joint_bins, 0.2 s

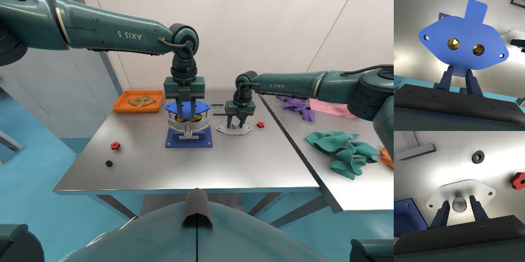R joints 98 27 -113 72 -77 74 41, 563 -176 27, 1 0 -100, 1 -100 0, 46. L joints 119 15 -113 87 -61 79 65, 466 34 163, 0 0 -100, 1 -100 0, 29. Torso joints 366. Base. Head 0 45. Camera 111 0 436, 71 0 -70, 0 -100 0

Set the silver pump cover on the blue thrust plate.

128 128 128 128 128 128 128 15 128 128 128 128 128 128 128 0 128 128 128 128 128 128
